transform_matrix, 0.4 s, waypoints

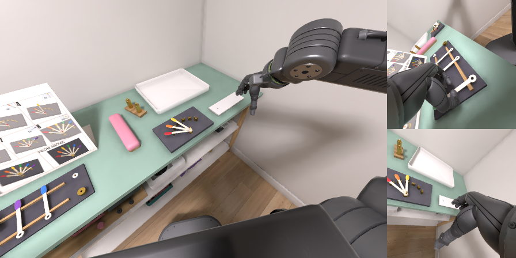R 421 -237 1074, 0 0 -100, 100 0 0, 81, tips 13 -10 103, 18 89 104, 3 90 105, -11 90 102, -24 88 86. L 217 595 848, 0 -1 -100, -56 83 -1, 6, tips 14 -26 90, 15 -53 91, 5 -36 62, -8 -34 55, -18 -33 50. Base. Camera 127 -13 1337, 63 -12 -77, -18 -98 0
right matrix: 0.000 1.000 -0.001 0.421 1.000 0.000 0.000 -0.237 0.000 -0.001 -1.000 1.074; gripper: 0.081; thumb: 0.013 -0.010 0.103; index: 0.018 0.089 0.104; middle: 0.003 0.090 0.105; ring: -0.011 0.090 0.102; little: -0.024 0.088 0.086
left matrix: -0.830 -0.558 0.001 0.217 -0.558 0.830 -0.013 0.595 0.007 -0.011 -1.000 0.848; gripper: 0.006; thumb: 0.014 -0.026 0.090; index: 0.015 -0.053 0.091; middle: 0.005 -0.036 0.062; ring: -0.008 -0.034 0.055; little: -0.018 -0.033 0.050
base: 0.000 0.000 0.000

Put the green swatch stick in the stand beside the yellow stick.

right matrix: 0.000 1.000 -0.002 0.420 1.000 0.000 0.002 -0.237 0.002 -0.002 -1.000 1.074
left matrix: -0.830 -0.558 0.000 0.216 -0.558 0.830 -0.007 0.594 0.004 -0.006 -1.000 0.847
